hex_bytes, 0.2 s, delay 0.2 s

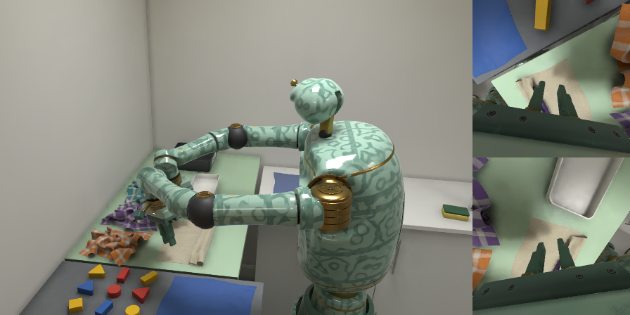R -164 797 1310, 28 96 6, 83 -27 48, 25. L -190 795 1130, 24 96 -13, -66 26 71, 25. Base. Camera 857, 1 40 91, 100 -3 0

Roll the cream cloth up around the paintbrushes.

82F7D57F985D878674BEA83B8217EF792848997BDC800800800
